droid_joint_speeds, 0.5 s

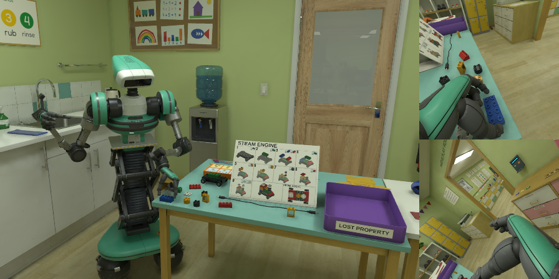R joints -3 19 75 135 99 -81 55, 326 -402 388, 56 82 -9, 82 -57 1, 96, tips 15 -12 123, 21 106 124, 4 106 125, -13 107 122, -28 104 102. L joints 40 11 -45 87 -8 -77 99, 615 39 33, 33 -33 -89, -71 -70 0, 47, tips 15 -4 124, 15 -89 126, 6 -43 74, -10 -40 66, -22 -39 59. Torso joints 218. Base. Camera 2024 -366 655, -89 40 -23, 41 91 1

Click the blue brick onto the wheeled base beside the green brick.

[0.00, 0.00, 0.00, 0.00, 0.00, 0.00, 0.00, 0.00, 0.000, 0.000, 0.000, 0.000, 0.000, 0.000, 0.000, 0.000, 0.000, 0.000, 0.000, 0.000, 0.000, 0.000, 0.000, -0.02, -0.01, -0.01, -0.06, -0.03, 0.07, 0.03, 0.52, 0.000, 0.000, 0.000, 0.000, 0.000, 0.000, 0.000, 0.000, 0.000, 0.000, 0.000, 0.000, 0.000, 0.000, 0.000, 0.000, 0.000, 0.000, 0.000]
